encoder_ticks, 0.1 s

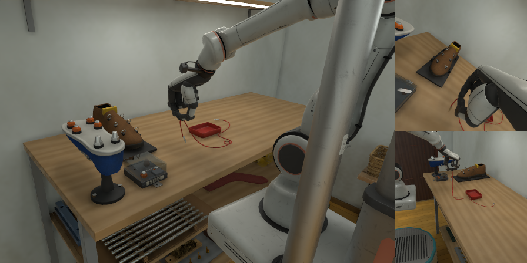R joints -8 -21 135 -12 33 -4, 488 73 132, 1 -1 -100, 99 10 0, 0, tips 24 57 155, 27 74 157, 9 64 91, -14 60 82, -31 58 74. Torso joints 390. Base. Camera -251 546 445, 75 -55 -37, -58 -82 4
1961,1805,3587,1913,2428,1997,0,24,57,155,27,74,157,9,64,91,-14,60,82,-31,58,74,390,0,0,2048

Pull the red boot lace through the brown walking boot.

1913,1854,3582,1827,2387,2155,0,25,62,153,27,71,155,9,63,91,-14,60,82,-30,58,75,390,0,0,2048
